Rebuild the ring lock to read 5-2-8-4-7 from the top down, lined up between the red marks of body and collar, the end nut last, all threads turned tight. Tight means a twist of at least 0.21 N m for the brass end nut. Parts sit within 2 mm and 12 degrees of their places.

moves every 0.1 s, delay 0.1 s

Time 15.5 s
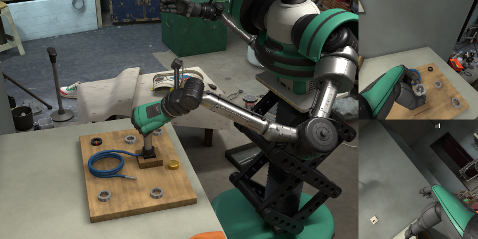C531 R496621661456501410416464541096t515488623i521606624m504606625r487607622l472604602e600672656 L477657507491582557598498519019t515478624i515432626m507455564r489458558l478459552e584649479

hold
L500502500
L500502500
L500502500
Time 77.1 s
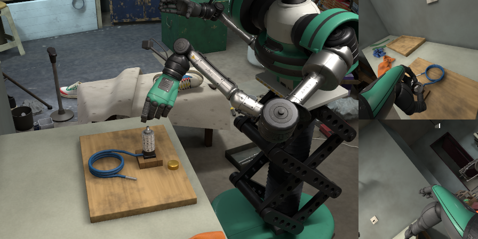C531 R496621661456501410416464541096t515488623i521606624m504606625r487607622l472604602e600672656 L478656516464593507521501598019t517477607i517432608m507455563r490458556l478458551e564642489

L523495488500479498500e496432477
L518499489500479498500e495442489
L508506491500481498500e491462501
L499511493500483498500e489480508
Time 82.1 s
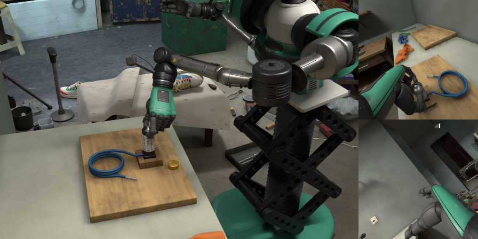C531 R496621661456501410416464541096t515488623i521606624m504606625r487607622l472604602e600672656 L477664507466594492479500598019t517477607i517432608m507455563r490458556l478458551e556614487

L503498501t500502500i500498500
L510496502501504498500t500503500i500498500
L517493502501508495500t500503500i500498500
L518493500501512493500t499506500i499493499m500501503r500501502l500501502
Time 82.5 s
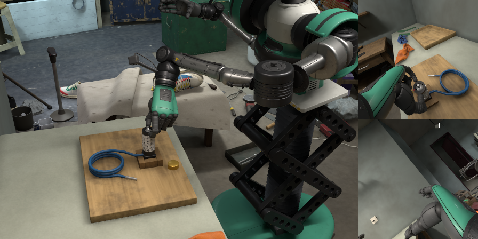C531 R495621661456501410416464541096t515488623i521606624m504606625r487607622l472604602e600672656 L480663508468595494482500598023t517479607i517429609m507455563r490458556l478458551e557614485

L513496498501513492500t499503499i499494499m500501506r500501504l500501503
L507499498m500500506l501502505
L502500499500503497500m500500506r500501506l500501503
Lm500501505l501502503
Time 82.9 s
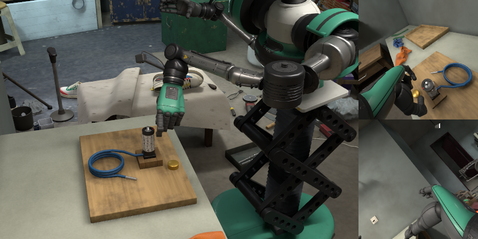C531 R496621661456501410416464541096t515488623i521606624m504606625r487607622l472604602e600672656 L485662508475597499496500600029t516483606i516423608m507455569r490459560l478460555e562612481

L500499500500500500500r500501505l501501503
Li500501500m500500502r500500502
Lr500500502l500500502
Lt500501501i500499502l500500501
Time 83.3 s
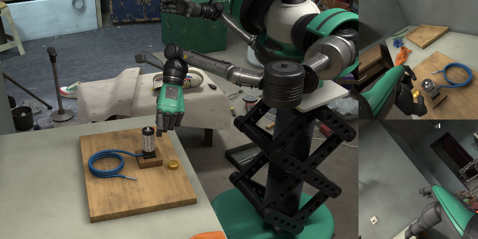C531 R496621661456501410416464541096t515488623i521606624m504606625r487607622l472604602e600672656 L485662508476597499496500600028t516483606i516423608m507456574r490460566l479461559e562612481

Lt501505508i499493510
Lt502514515i498483516
L500500500t498523515i499478513
Lt499522508i501484505
Li501491499
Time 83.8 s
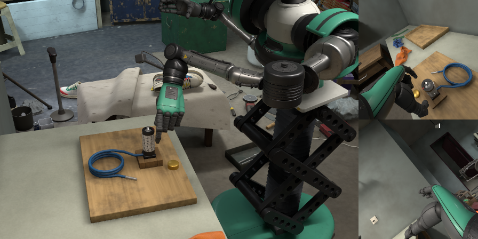C531 R496621661456501410416464541096t515488623i521606624m504606625r487607622l472604602e600672656 L485662508476597499496500600053t517498622i514404624m507456574r490460566l478461559e562612481

Lt499506499
hold
hold
L505508496500506496500t499494501i500504500
L510517493500513493500t500489501i500510500
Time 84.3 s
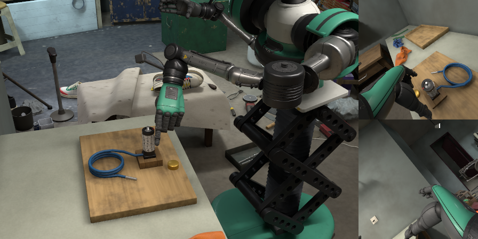C531 R496621661456501410416464541096t515488623i521606624m504606625r487607622l472604602e600672656 L485662508476597499496500600070t515512623i515399625m507456574r490460566l478461559e562612481

L513522490500516491500t500488501i500509500
L513522490499516490500t500488500e514501489
L513522491499516490500t500488500i500507499e512500491
L512521492498515491500t500488500i500509500
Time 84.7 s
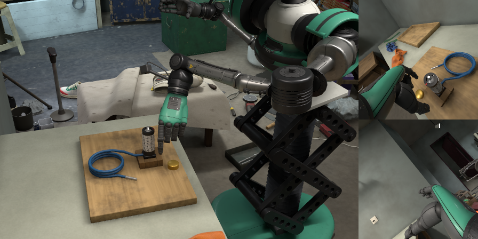C531 R496621661456501410416464541096t515488623i521606624m504606625r487607622l472604602e600672656 L489670504487599502515500599050t515498625i515410626m507456574r490460566l478461559e567614477

L512520492498513493500t500489500i500510500
L511518492498510494500t500498500i500502500
L507511495499506497500t500493499i500507499m500500499r500499498l501500499
Lt500499500i500503500m500500501r500499500l501500500
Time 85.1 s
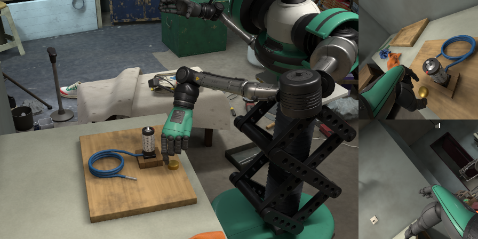C531 R496621661456501410416464541096t515488623i521606624m504606625r487607622l472604602e600672656 L495678501498600500533500594033t515486625i515420626m507456574r490460566l478461559e571615474

L501500500500500500500i500502500
Lt501493499i501508499m500500499r500500499l500500499
Lt500499500i500501500m499500500r500501500l500500501
Li500498500l500500501
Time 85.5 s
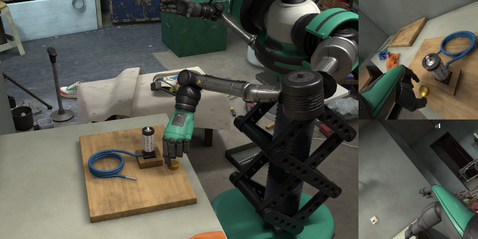C531 R496621661456501410416464541096t515488623i521606624m504606625r487607622l472604602e600672656 L495679500500600500535500594027t515482624i515425625m507456574r490459566l479461559e572615473

Lm500500501r500500501l500500501
hold
hold
L499501500
L499503499500500499500
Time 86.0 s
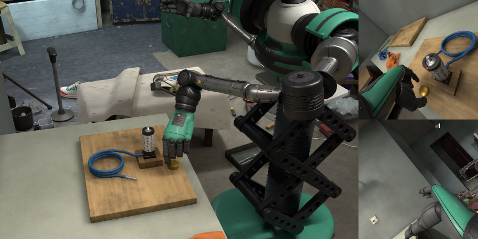C531 R496621661456501410416464541096t515488623i521606624m504606625r487607622l472604602e600672656 L495679500499600500535500594028t515483624i515423625m506456574r490460566l479461560e572615473

L500504499
L500505499
L500505500
L500505500
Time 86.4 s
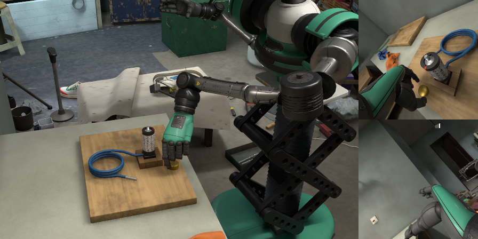C531 R496621661456501410416464541096t515488623i521606624m504606625r487607622l472604602e600672656 L495681500500600500535500594028t515483624i515423625m506456574r490460566l479461560e571616473

L500504500
L500504500
L500505500
L500505500
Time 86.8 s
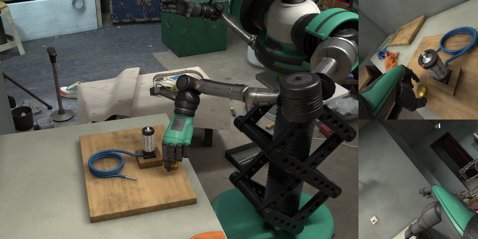C531 R496621661456501410416464541096t515488623i521606624m504606625r487607622l472604602e600672656 L495683500500600500535500594028t515483624i515423625m506456574r490460566l479461560e571617474

L500504500
L500503500
L500503500
L501503500
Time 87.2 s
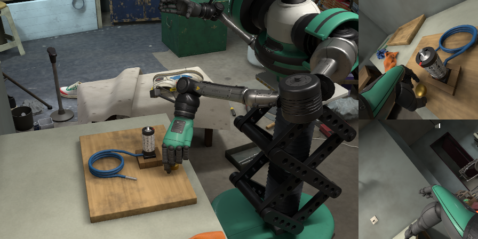C531 R496621661456501410416464541096t515488623i521606624m504606625r487607622l472604602e600672656 L495685500500600500535500594028t515483624i515423625m506456574r490460566l479461560e571618474

L500500500
hold
L500500500
hold
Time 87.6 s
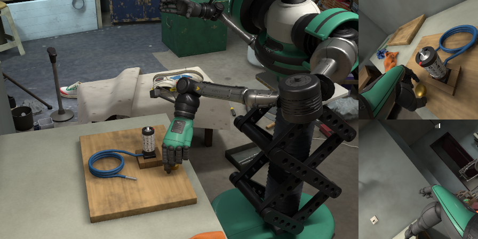C531 R496621661456501410416464541096t515488623i521606624m504606625r487607622l472604602e600672656 L495685500500600500535500594028t515483624i515423625m506456574r490460566l479461560e571618474

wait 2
L501499500t500496500i500502500
Lt500494500i500508500
L500499500i500510500
Lt500496500i500504500
Lt500501500i500501500
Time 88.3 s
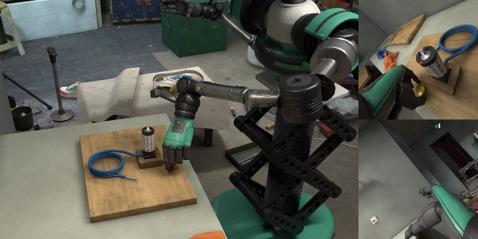C531 R496621661456501410416464541096t515488623i521606624m504606625r487607622l472604602e600672656 L495685500500600500535500594021t515478624i515430625m506456574r490460566l479461560e571618474

Lt500488497i501511497m500500499r500500499l500500499
Lt502471491i504527490m500500497r500500497l501500497
L500497500500499501500t505457481i507540480
L499486502500495501500m500500497r500500497l501499497
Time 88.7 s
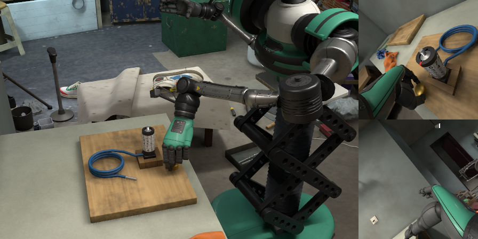C531 R496621661456501410416464541096t515488623i521606624m504606625r487607622l472604602e600672656 L495685500500600500535500594015t515474624i516434624m506456573r490460565l479461559e571618474

L498473504500491500500m500500497r500500497l501500497
L496468506500486499500t505464484i506535483m500500497r500500497l500500498
L495470508500482499500t504468487i505532486m500500497r500500497l500500498e481489513
L494474510499480500500t503474491i504526490m500500497r500499497l500500498e479484516
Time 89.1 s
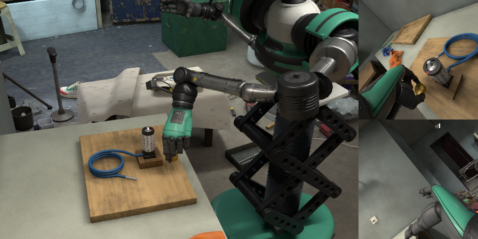C531 R496621661456501410416464541096t515488623i521606624m504606625r487607622l472604602e600672656 L494676501500600500524500597013t515473624i516434624m507456569r490460561l479461555e569616475

L494475510499479500500t502480494i503521493m500500497l500499498e477477519
L494476511499479499500t502485496i502517495m500500497r500499498l500499498e478474521
L493476512500480499500t501487497i501514496m500500497r500499498e479473523
L492474513500480500500t501489497i501512497m500499498l500499499e481473524
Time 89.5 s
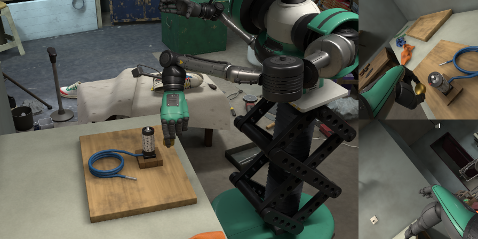C531 R496621661456501410416464541096t515488623i521606624m504606625r487607622l472604602e600672656 L492666505500600500495500600014t515474624i516434625m507456565r490459558l479460553e560608482

L492474513500480500500t501486496i502514496r499499499l500499499e482474526
L492476512499480499500t502481494i503519494r499499499l500499499e484477527
L492477511500483499500t502478493i504523492r500499499e486482525
L495486507500489500500t502475492i504525491r500499499e492491515
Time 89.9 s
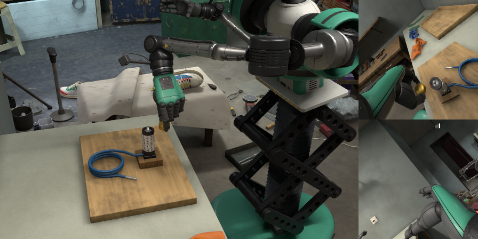C531 R496621661456501410416464541096t515488623i521606624m504606625r487607622l472604602e600671656 L489656510501600499467501595015t516474624i515434625m507455563r490458556l478459551e553597493

L498493503i504526490e497496506
hold
Lt503475492i502524491
hold
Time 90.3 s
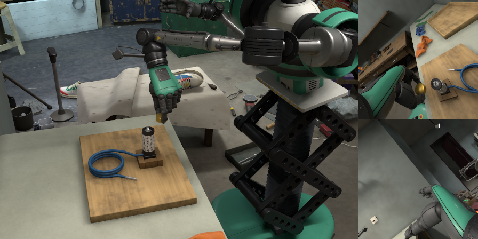C531 R496621661456501410416464541096t515488623i521606624m504606625r487607622l472604602e600671656 L488653512501600499458501591014t515474624i518435625m507455563r490457556l478458551e550595497

Lt504477493i502522492
Lt503478493i504520493
Lt502480494i503518494
Lt501481494
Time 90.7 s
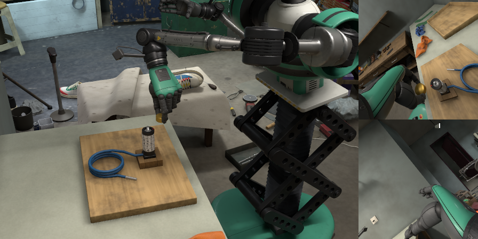C531 R496621661456501410416464541096t515488623i521606624m504606625r487607622l472604602e600671656 L487653512501600499458501591015t516474624i516435625m507455563r490457556l478458551e551595497

L498500498
L492499495t501481495i502517495e497494507
L486499492t502480494i503518494e494493512
L482499491e492497514
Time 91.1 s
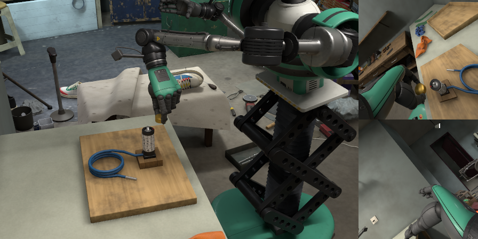C531 R496621661456501410416464541096t515488623i521606624m504606625r487607622l472604602e600671656 L486653511501600500458501591015t516474624i515434625m507455563r490457556l478458551e550594497

L483500491
L485501492
L490502494
L494503496t501480494i502520493
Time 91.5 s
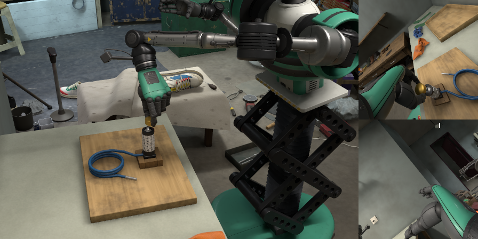C531 R495621661456501410416464541096t515488623i521606624m504606625r487607622l472604602e600672656 L479653508501600500458501591015t516474624i516434625m507455563r490457556l478458551e547594502

L498503499
L499503500
hold
Lt501481495i503519494
